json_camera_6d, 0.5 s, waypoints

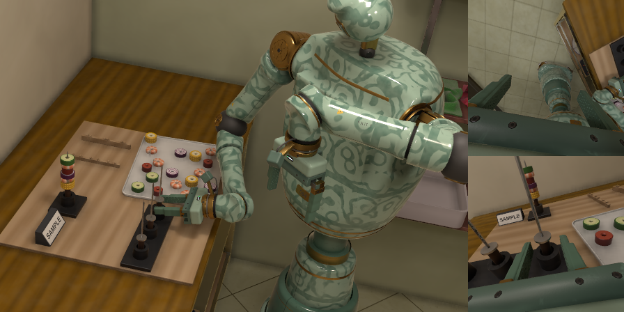R -197 132 1962, -98 -2 19, 17 -52 84, 46. L 115 87 1451, -12 83 54, -58 -50 64, 110. Base. Camera 1254, 12 -83 -54
{"right": {"position": [-0.197, 0.132, 1.962], "rotation": [-0.085, -0.857, -0.508, 0.174, -0.515, 0.839], "gripper": 0.046}, "left": {"position": [0.115, 0.087, 1.451], "rotation": [-0.804, 0.239, -0.544, -0.583, -0.497, 0.643], "gripper": 0.110}, "base": [0.000, 0.000, 0.000]}

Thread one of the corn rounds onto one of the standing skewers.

{"right": {"position": [-0.162, 0.136, 1.956], "rotation": [-0.085, -0.857, -0.507, 0.173, -0.514, 0.840], "gripper": 0.046}, "left": {"position": [0.115, 0.087, 1.451], "rotation": [-0.804, 0.238, -0.544, -0.583, -0.497, 0.643], "gripper": 0.110}, "base": [0.000, 0.000, 0.000]}
